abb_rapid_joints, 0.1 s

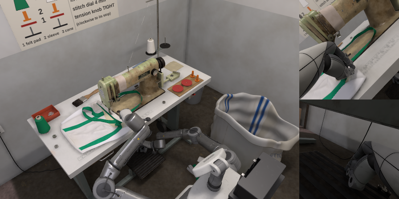R joints 61 33 -82 48 -141 -6 -118, 808 -88 138, 33 44 -84, 85 25 46, 0, tips 23 48 86, 19 51 134, 7 47 80, -11 44 71. L joints 102 58 -48 111 74 -90 60, 621 96 795, 30 -7 -95, -91 27 -31, 0, tips 18 -46 134, 26 -56 136, 6 -54 134, -11 -45 65. Torso joints 100. Base. Camera -171 599 1776, 57 -49 -66, -68 -73 -4
T_ROB_R: MoveAbsJ [61.2,32.8,-82.0,48.4,-140.8,-6.2,-117.9], vmax, fine, tool0;
T_ROB_R: g_MoveTo 0.0;
T_ROB_R: Set_thumb [22.6,47.9,86.5];
T_ROB_R: Set_index [18.8,51.3,134.2];
T_ROB_R: Set_middle [6.6,46.8,80.3];
T_ROB_R: Set_ring [-10.6,43.7,71.3];
T_ROB_L: MoveAbsJ [102.4,58.1,-47.9,111.5,73.8,-89.6,59.7], vmax, fine, tool0;
T_ROB_L: g_MoveTo 0.0;
T_ROB_L: Set_thumb [17.8,-46.1,133.6];
T_ROB_L: Set_index [25.8,-56.3,135.7];
T_ROB_L: Set_middle [6.2,-53.7,134.2];
T_ROB_L: Set_ring [-11.1,-45.0,65.1];
Set_torso [100.0];
Set_base [0.0,0.0,0.0];

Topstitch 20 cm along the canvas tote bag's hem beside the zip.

T_ROB_R: MoveAbsJ [61.2,32.5,-82.5,47.9,-140.8,-6.3,-117.5], vmax, fine, tool0;
T_ROB_R: Set_thumb [22.8,48.8,87.0];
T_ROB_R: Set_index [19.6,46.4,132.3];
T_ROB_R: Set_middle [6.8,47.2,80.9];
T_ROB_R: Set_ring [-10.6,43.7,71.2];
T_ROB_L: MoveAbsJ [101.3,58.2,-48.2,113.5,72.8,-89.5,60.9], vmax, fine, tool0;
T_ROB_L: Set_thumb [17.9,-48.5,132.7];
T_ROB_L: Set_index [24.9,-52.8,134.4];
T_ROB_L: Set_middle [6.1,-53.1,133.8];
T_ROB_L: Set_ring [-11.1,-45.0,65.2];
Set_base [0.0,-0.1,0.0];
